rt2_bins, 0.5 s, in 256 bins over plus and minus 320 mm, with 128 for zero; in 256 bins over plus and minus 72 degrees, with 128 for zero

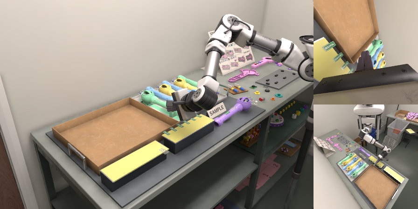R 783 169 144, 60 -59 -54, 38 -39 84, 0. Base. Camera 660 1128 663, 16 -87 -46, -98 -18 0

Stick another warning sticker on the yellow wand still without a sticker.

0 128 128 128 128 128 128 255 113 110 118
